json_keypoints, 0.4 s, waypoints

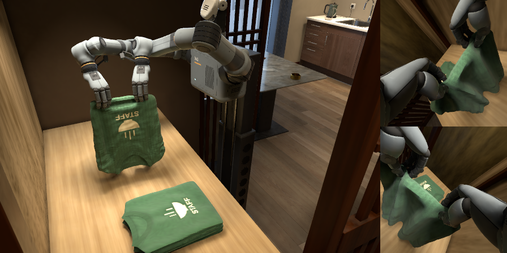R 636 11 416, 0 0 -100, -7 100 0, 3, tips 18 41 121, 25 60 124, 6 60 125, -13 54 121. L 489 30 415, 0 -1 -100, -49 -87 1, 3, tips 17 -41 121, 25 -61 125, 6 -61 124, -13 -56 121. Base. Camera 913 1120 935, -46 -73 -50, -85 53 -1
{"right": {"points": [636.7, 10.7, 535.8, 637.2, -0.5, 415.8, 635.6, 22.0, 415.8], "thumb": [18.2, 41.3, 121.2], "index": [24.7, 60.3, 124.2], "middle": [5.6, 60.4, 124.6], "ring": [-13.2, 54.5, 121.3]}, "left": {"points": [489.1, 31.0, 534.8, 482.9, 20.0, 414.9, 494.5, 40.5, 414.7], "thumb": [17.1, -40.7, 121.5], "index": [24.7, -60.8, 124.5], "middle": [5.6, -60.5, 124.3], "ring": [-13.4, -56.1, 121.4]}, "base": [0.0, 0.0, 0.000]}

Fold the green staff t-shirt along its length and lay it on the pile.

{"right": {"points": [636.5, 10.8, 537.0, 637.1, 0.7, 417.1, 635.6, 20.7, 417.0], "thumb": [21.2, 65.6, 108.9], "index": [23.7, 42.3, 116.9], "middle": [5.6, 51.2, 120.7], "ring": [-13.3, 54.1, 121.2]}, "left": {"points": [488.5, 30.7, 535.6, 483.1, 21.4, 415.7, 492.9, 38.7, 415.6], "thumb": [21.2, -66.3, 108.7], "index": [22.8, -42.1, 117.1], "middle": [5.6, -51.5, 120.1], "ring": [-13.5, -55.6, 120.8]}, "base": [-0.1, 0.0, 0.000]}
